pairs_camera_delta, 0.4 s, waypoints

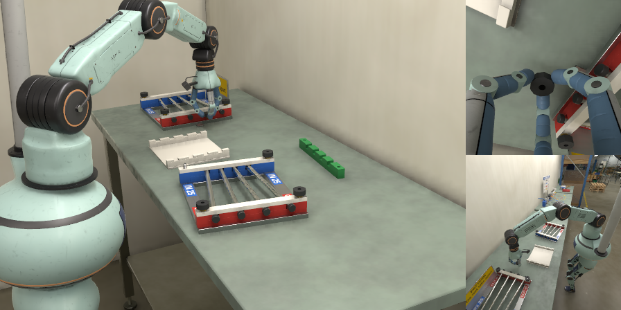R -81 -138 1895, 5 93 37, -31 -34 89, 24, tips 0 -21 146, 17 10 146, -17 10 146. Base. Camera 623, -4 -93 -37

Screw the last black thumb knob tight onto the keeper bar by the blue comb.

position x=-9 y=+0 z=-68 rotation rx=+1.3 ry=-13.7 rz=-7.0 grip=-15 thumb thumb_x=+0 thumb_y=+7 thumb_z=-3 index index_x=-11 index_y=-7 index_z=-6 middle middle_x=+10 middle_y=-6 middle_z=-5 | base forward=+0 left=+0 turn_left=+0.0
